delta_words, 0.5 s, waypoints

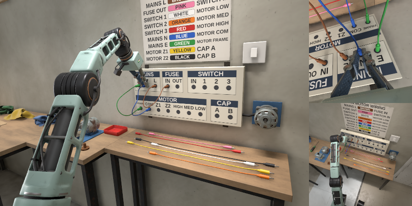R -60 131 982, 33 75 57, -86 0 50, 10. Base. Camera 412, -1 23 97, 100 6 0

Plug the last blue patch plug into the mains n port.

R right 4 away 8 tipaway 0 close 10 B500500500
